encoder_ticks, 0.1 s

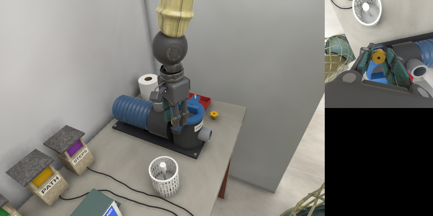R joints 132 17 -9 116 -17 -14 -18, 615 -396 192, 0 0 -100, 28 -96 0, 33. Torso joints 819. Base. Camera 737 41 596, -15 -77 -62, -96 27 -11
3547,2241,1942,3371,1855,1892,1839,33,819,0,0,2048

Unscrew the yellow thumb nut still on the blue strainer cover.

3550,2275,1964,3370,1706,1873,1661,0,818,0,0,2048
